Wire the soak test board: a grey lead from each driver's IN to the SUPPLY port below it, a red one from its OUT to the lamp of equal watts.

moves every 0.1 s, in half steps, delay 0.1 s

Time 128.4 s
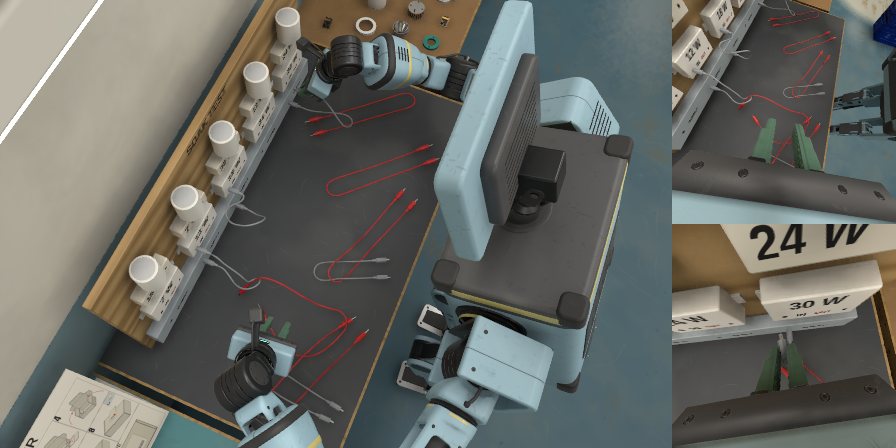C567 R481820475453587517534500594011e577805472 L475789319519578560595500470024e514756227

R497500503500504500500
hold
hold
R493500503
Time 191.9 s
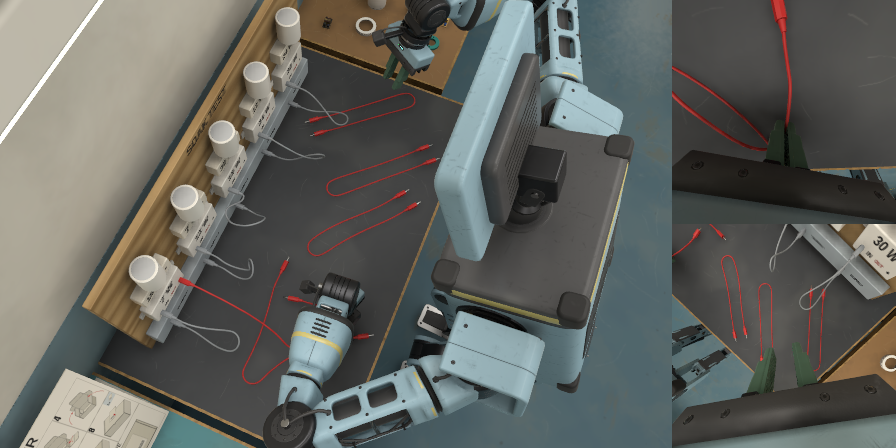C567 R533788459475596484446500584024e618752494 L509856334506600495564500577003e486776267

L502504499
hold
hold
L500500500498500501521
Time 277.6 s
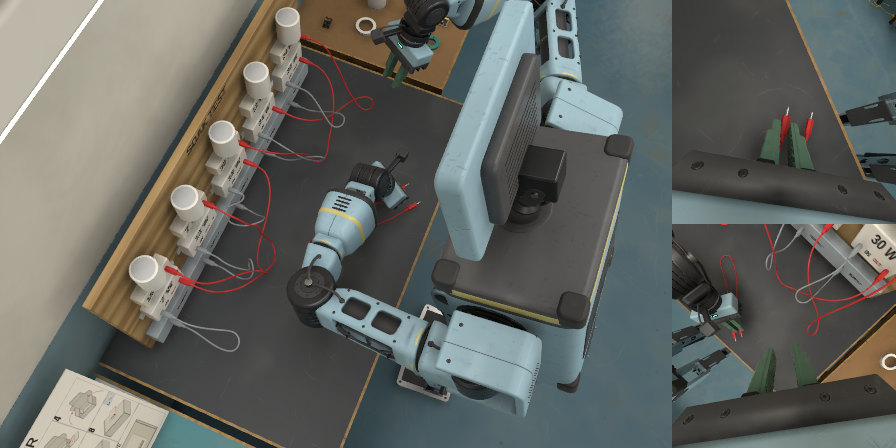C567 R533788460476596484447500585024e617753494 L543846417541586530558500419011e491785331

L445418485501450502500
L440432478503446503500
L436456469505442509500
L432476462506440515500
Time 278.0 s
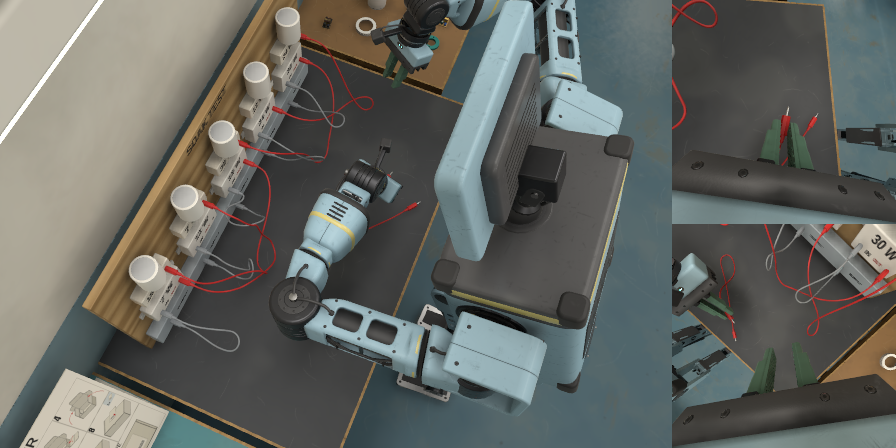C567 R533788460476596484447500585024e617753494 L532829414526587543584503445011e484772321

L427488455505438519500
L425494452504438520500
L425496450502438521500
L424496448500438522500
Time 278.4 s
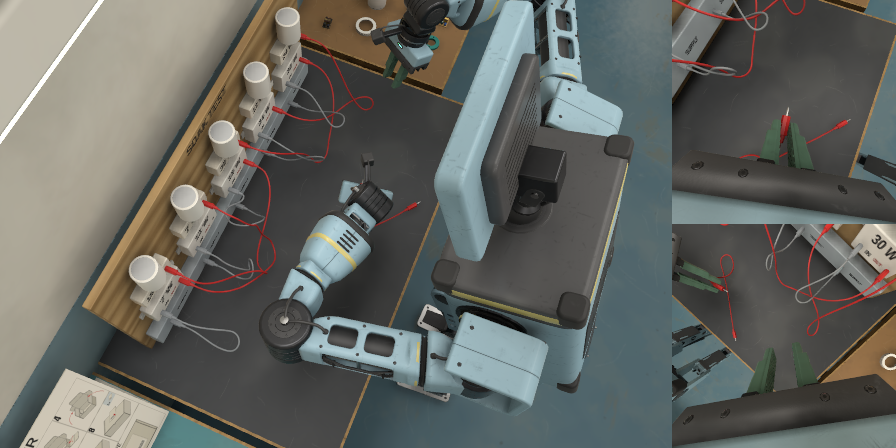C567 R533788460476596484447500585024e617753494 L516825404492586551598517488011e481769310

L425498445496438523500e497492497
L428498442493436522500
L427496440491436521500
L429496438488438518500
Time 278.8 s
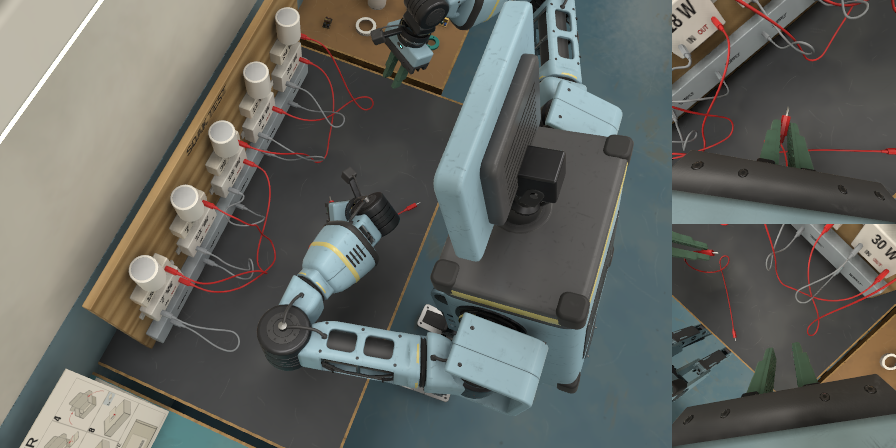C567 R533788460476596484447500585024e617753494 L499824393456581538589533533011e480768308

L430496437485438517500
L433496438482436515500e503480525
L436498439482438514500e503452531
L435498448481444512500e504438533
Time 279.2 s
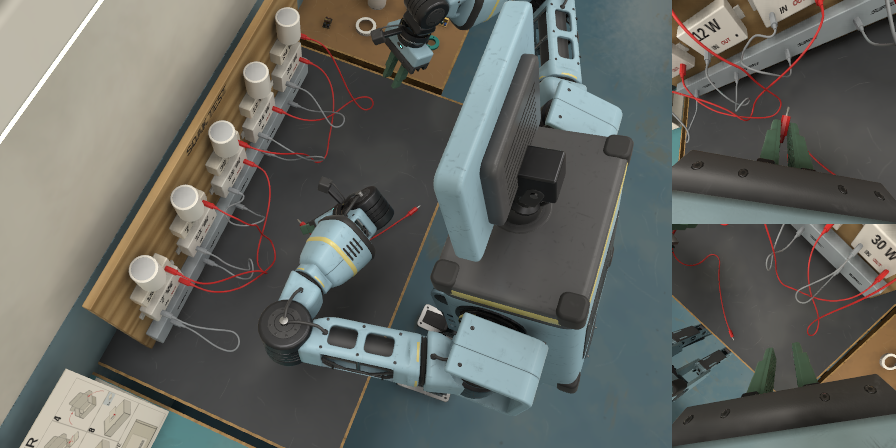C567 R533788460476596484447500585024e617753494 L484822379435576504560548564011e481767311

L428502470485458506500e506436532
L419502495491472504500e508452527
L410500518496486501500e507480519
L406498534e505498519
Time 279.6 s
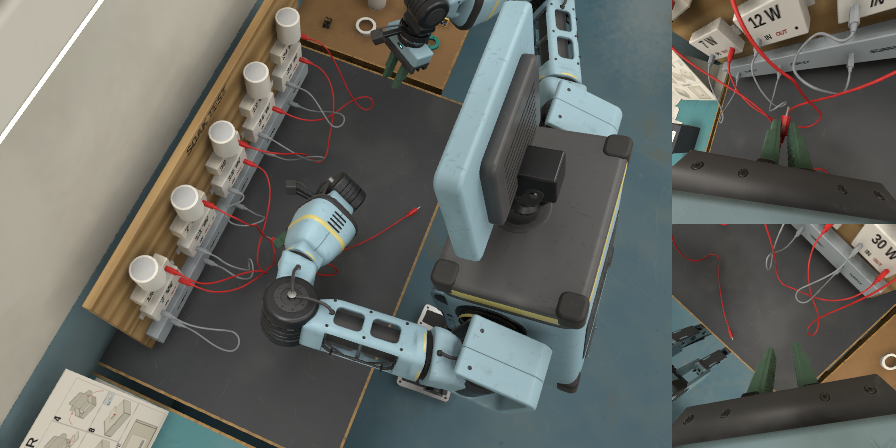C567 R533788460476596484447500585024e617753494 L468822372434570474533559574011e482755318

L406502541e506506521
L413500540
L434498530
L460500518e502518512
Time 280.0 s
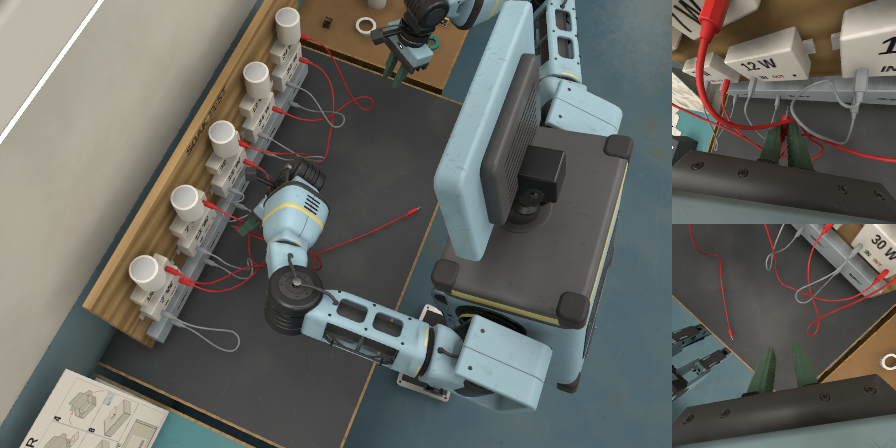C567 R533788460476596484447500585024e617753494 L447822380434570472531559575011e484755323

L480500510
hold
hold
hold
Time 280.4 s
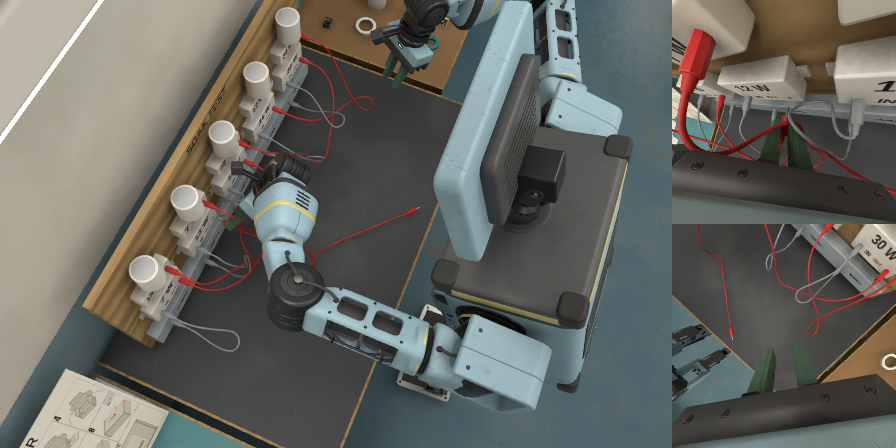C567 R533788460476596484447500585024e617753494 L442822382434570473532559574011e484758324

L491500504
L481500507
L480500510
L482500509
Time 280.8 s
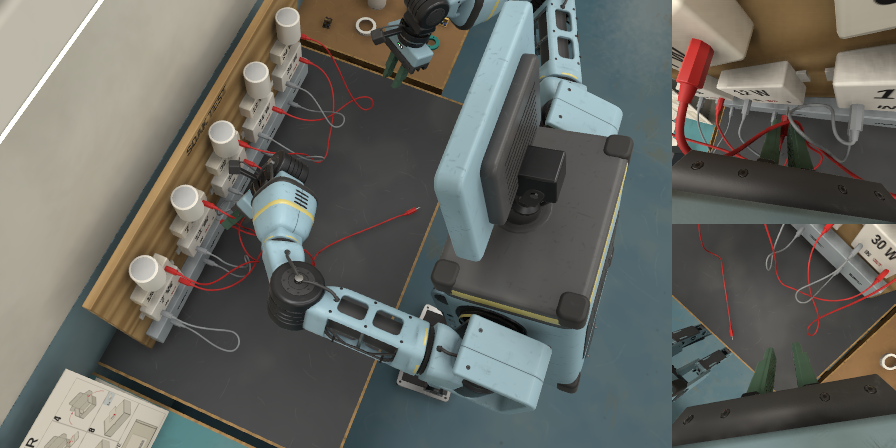C567 R533788460476596484447500585024e617753494 L440822383434570473532559574011e484758325

L483500507
L484502508
L488502507
hold
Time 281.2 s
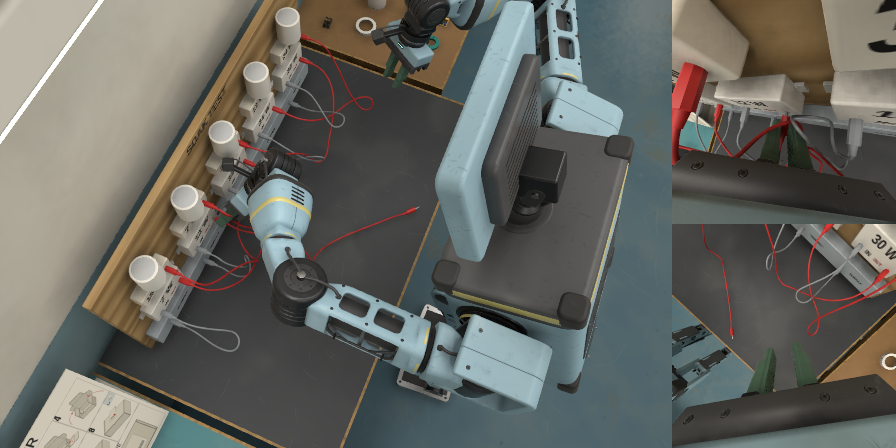C567 R533788460476596484447500585024e617753494 L437822384434570472531559574011e485759327

hold
hold
L486502508501502502500
L478502511501504504500
L478502511
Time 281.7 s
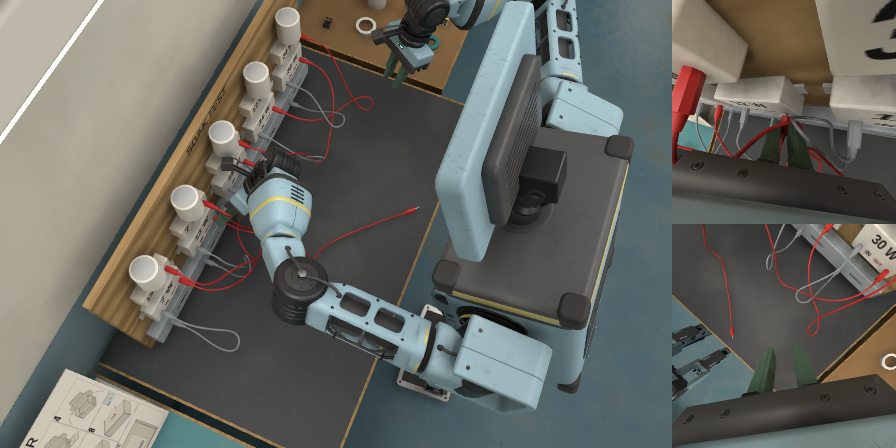C567 R534788460476596484447500585024e617753494 L437822384435570471531559574011e486759328

hold
L494502502503502501500
L502502499
L504502499500500500500
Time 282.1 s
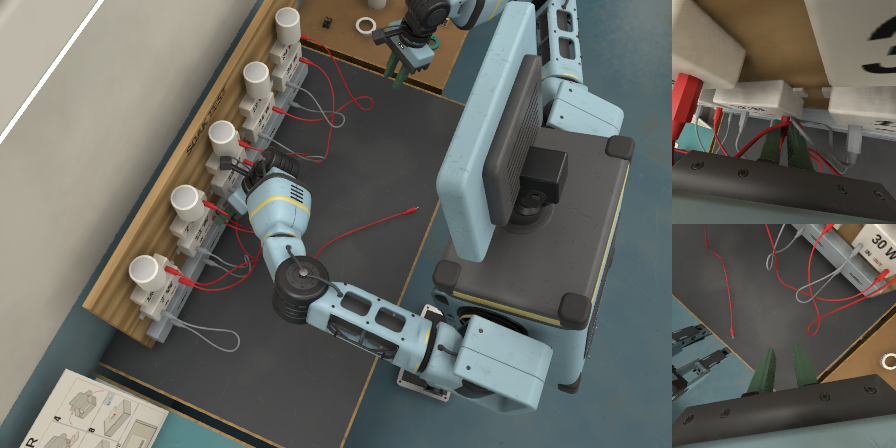C567 R534788460476596484447500585024e617753494 L436822385434570472531559574011e486760328

hold
hold
hold
L502502499499500498513
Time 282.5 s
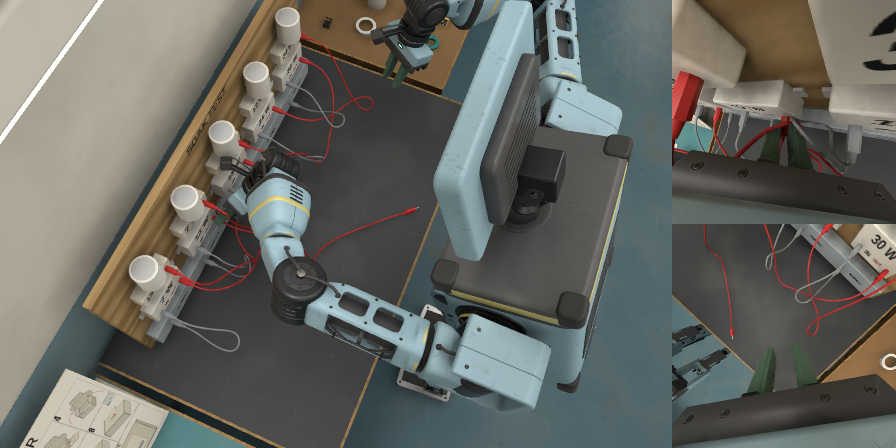C567 R533788460476596484447500585024e617753494 L436822385434570472531559574011e485760327

hold
L502500499
hold
R499502498500498500500 L502498499
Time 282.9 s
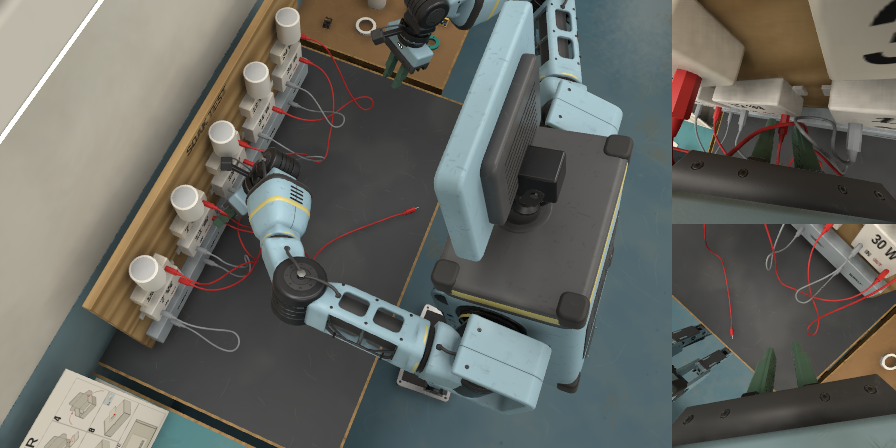C567 R533788460476596484447500585024e617753494 L436822385434570472532559574024e485760327

R502508493501490502500 L510490503
R504516483499478503500 L524480506
R505528468497462503500 L549470505e499474496
R507540457495446504500 L570464498e498466490
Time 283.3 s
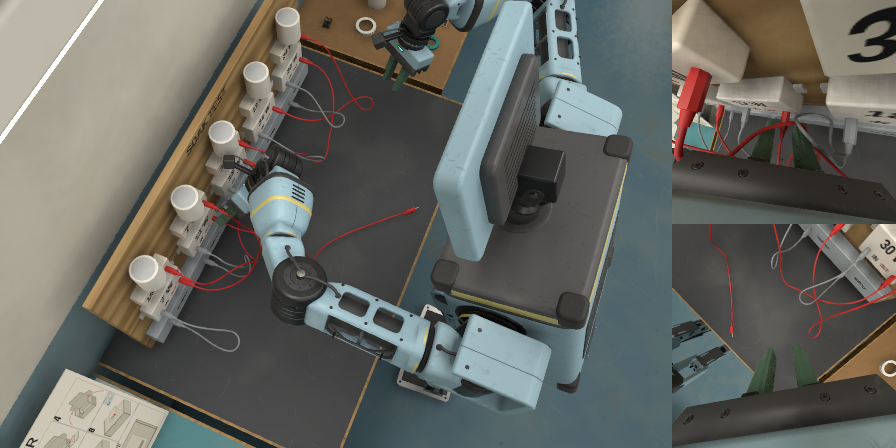C567 R534790458476595482440500580024e617754494 L439820385434570472532559574024e485758327

R508546450493438505500 L583470487e496472484
R509548447491434505500 L589480476502500499500e494480479
R512550448491432504500 L586490462503502497500e489486466
R512548448492434501500 L571488451505508496500e489470455
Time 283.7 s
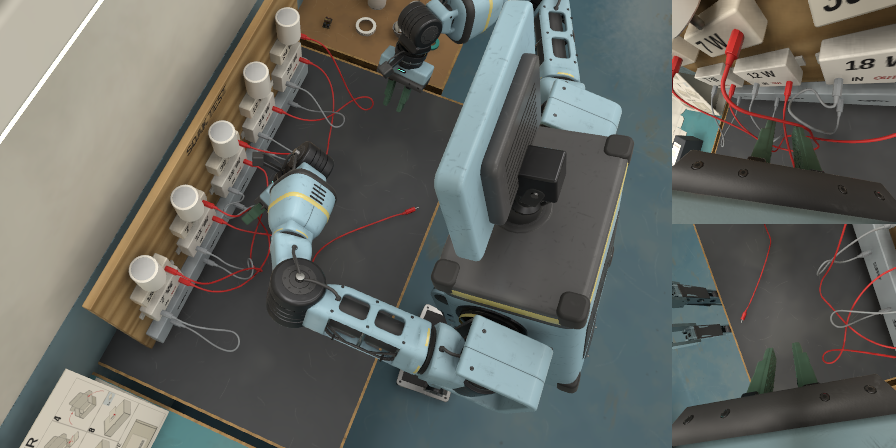C567 R535800448484594469411500546024e614757495 L456814383434570473532559574024e484752324

R512548448492434501500 L548482436507516491500e485452424
R513548450492434501500 L527472425511524485500e484452386
R513550452491434499500e443516496 L512468416516530481500e490468354
R511548451491432499500e435516493 L506464412517534478500e500490330
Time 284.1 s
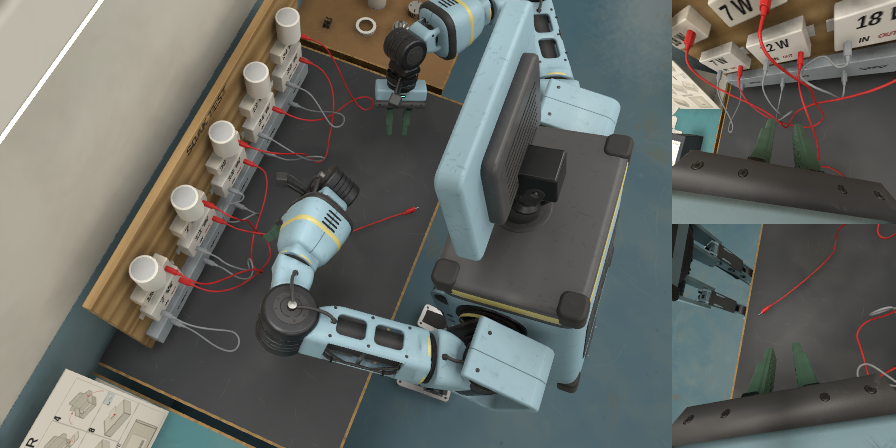C567 R538811437501592460400500497024e605760495 L467810370436575485544552573024e481744307

R512548453491432499500e431522488 L506466410515536477500
R515548456492434497500e426528481 L508466409512536476500
R515548456494434496500e422526477 L508464411510536475500
R514548458494434496500 L508464411507538474500
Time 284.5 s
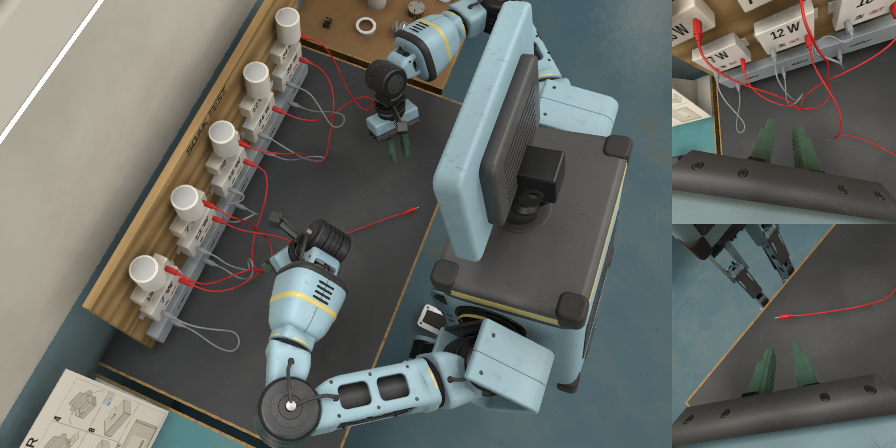C567 R540821426524589460415500448024e590765492 L469802350450586510570534563024e485743269

R512548459493434494500 L508464409507538474500
R512548459495434493500 L508464409504538473500
R510550460497434493500e418530450 L508466411501538474500
R509548462497434493500e421528445 L509468419499534477500
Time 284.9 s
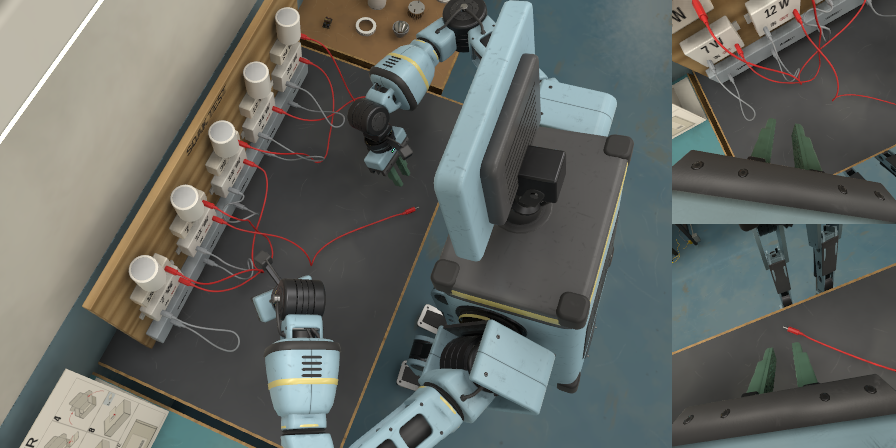C567 R543832417545586475451500413024e572772484 L471794330474593526590514541024e500747241

R510546464498436494500e428528442 L508476437497526482500
R508542467498442494500e436528441 L506486459498518488500
R503532475499456496500 L501492480498508494500
R502520484501472497500
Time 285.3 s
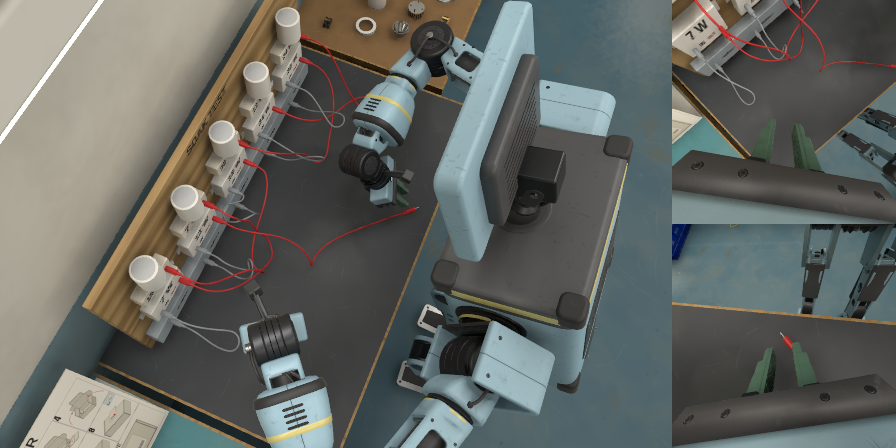C567 R545843408556583498497500400024e556779471 L473788317492595529598501522024e509750231

R502510493501486497500
hold
hold
hold
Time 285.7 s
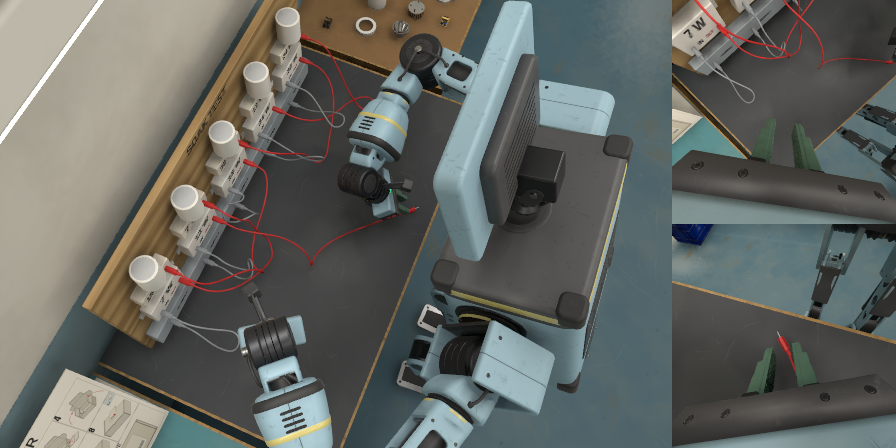C567 R546845406558582506511500401024e552781467 L473788316493596529598500521024e509750231

R505510502499488503500
R510522505499474503500
R514528503500470500500
R512528504500472500500
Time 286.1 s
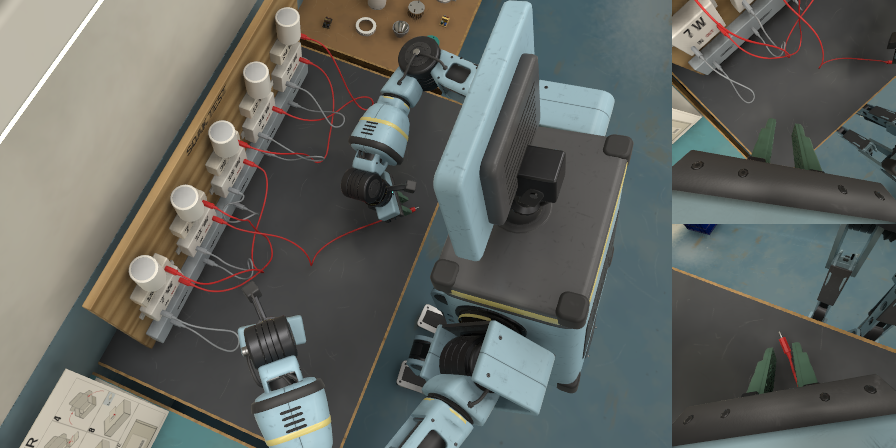C567 R547849407556582513523500403024e551782466 L473788316493596528598500521024e509750231

R510526503500478500500
R510526503500484500500
R507526502
R505524502
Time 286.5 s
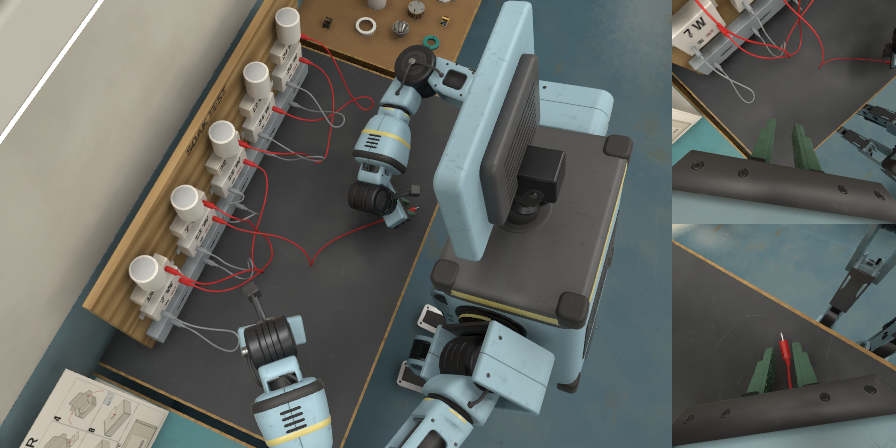C567 R549855407553582521537499407024e550785462 L473788316493596528598500521024e509750231

R503514501
hold
R500504500
hold
R500504500498500501476
hold
